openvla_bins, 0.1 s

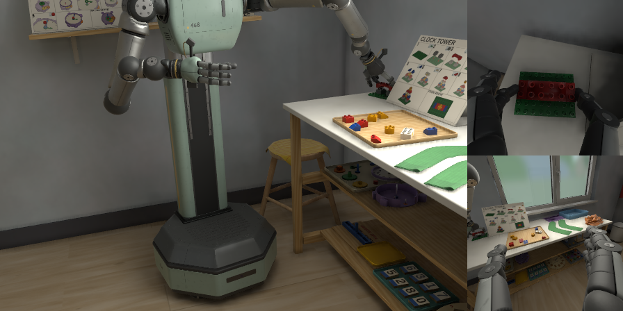R -14 -261 1427, 99 5 -11, -12 36 -92, 126, tips 0 -75 145, 23 74 147, 0 74 147, -23 74 147. L 669 -316 2058, 62 58 53, 43 32 -84, 88, tips 0 56 145, 23 -78 145, 0 -50 147, -23 -78 145. Base. Camera 1253, -7 -94 -34

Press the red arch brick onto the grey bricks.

128 128 128 128 128 128 255 128 128 128 128 128 128 128 128 128 128 128 128 128 129 129 127 128 128 149 128 128 128 128 128 128 128 128 128 128 128 128 128 128 128
